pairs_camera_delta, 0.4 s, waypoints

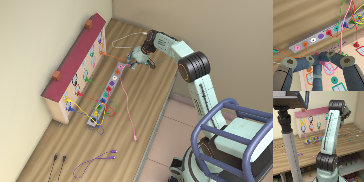R -29 -140 1703, -49 45 74, -83 1 -56, 3, tips 0 -6 143, 11 3 144, -10 3 144. Base. Camera 2420, 4 -49 -87

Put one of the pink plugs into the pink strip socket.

position x=-39 y=-35 z=+138 rotation rx=-8.1 ry=-0.8 rz=+16.1 grip=+17 thumb thumb_x=+0 thumb_y=+6 thumb_z=-3 index index_x=-36 index_y=-8 index_z=-28 middle middle_x=+37 middle_y=-9 middle_z=-31
